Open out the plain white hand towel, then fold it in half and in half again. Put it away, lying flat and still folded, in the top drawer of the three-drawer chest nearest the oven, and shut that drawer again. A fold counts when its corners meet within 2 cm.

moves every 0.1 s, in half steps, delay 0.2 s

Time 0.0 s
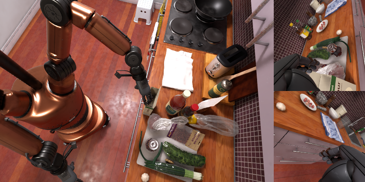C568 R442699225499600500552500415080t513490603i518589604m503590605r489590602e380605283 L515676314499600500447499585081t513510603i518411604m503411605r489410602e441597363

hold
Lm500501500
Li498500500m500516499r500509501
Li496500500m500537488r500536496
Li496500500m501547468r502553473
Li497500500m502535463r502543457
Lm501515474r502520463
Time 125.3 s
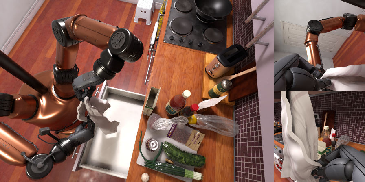C568 R459657278498561579600496505000t513540604i523541605m504539606r489538602e374618281 L466617288487588453596523517000t517467605i514454606m505462553r491464547e444613352

hold
hold
hold
hold
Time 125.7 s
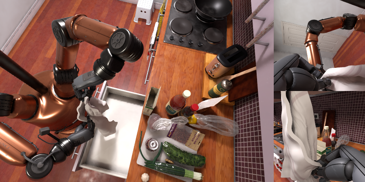C568 R459657278498561579600496505000t513540604i523541605m504539606r489538602e374618281 L466617288487588453596523517000t517467605i514454606m505462553r491464547e444613352

hold
R501496496496502499500 L502498500501490502500
R504490491493504496500 L504498501501480506500
R505484487491504494500 L505498503502472509500
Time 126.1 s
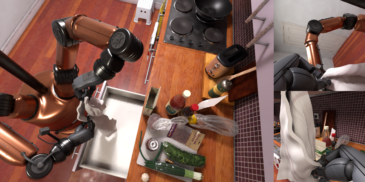C568 R459657278498561579600496505000t513540604i523541605m504539606r489538602e374618281 L466617288487588453596523517000t517467605i514454606m505462553r491464547e444613352

R506482483491504494500 L507498504504468509500
R508482481489506495500 L508496502504466509500e492504543
R509482479489506495500 L508498502504464509500e495506548
R508480481489506493500 L510498502504462509500e493508550
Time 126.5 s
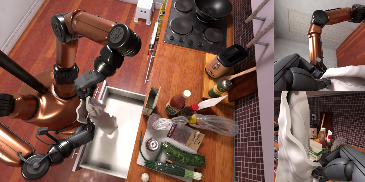C568 R460654275502566575600493503000t513540604i523541605m504539606r489538602e373618281 L468617288491588453589528536000t517467605i514454606m505462553r491464547e442613358

R508482483489506493500 L509498504504462509500e490508543
R506482481489506493500 L508496502502464509500
R506482481489506493500 L508496502502464509500
R508482481489506495500 L508496502504464509500
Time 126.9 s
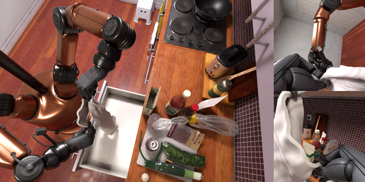C568 R462651271508571570599490499000t513540604i523541605m504539606r489538602e373617281 L470617289497589454576531557000t516467605i514454606m505462553r491464547e441614368

R508482481489506495500 L508496502504464509500
R508482481489506493500 L508498502504464509500
R508482483489506493500 L508498500504464509500
R508480483489506493500 L508498500504464509500
